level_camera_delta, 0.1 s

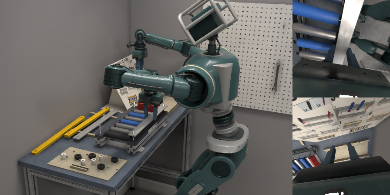R -33 566 2065, 0 100 1, 42 -1 91, 38. L 29 679 1591, 1 100 0, 91 -1 -41, 35. Base. Camera 1586, 0 34 94, 100 -1 0

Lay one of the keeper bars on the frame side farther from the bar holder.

R500500500 L500505500500500500465
